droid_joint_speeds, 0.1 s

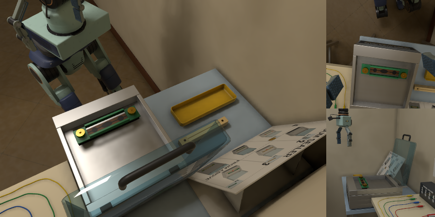R joints -7 -11 -36 110 -7 80 -27, 299 -189 409, 0 0 -100, 0 100 0, 138. Torso joints 365. Base. Camera 807 -451 805, -32 49 -81, 80 59 4

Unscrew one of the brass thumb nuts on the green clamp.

[0.00, 0.00, 0.00, 0.00, 0.00, 0.00, 0.00, 0.00, 0.000, 0.072, 0.001, -0.25]
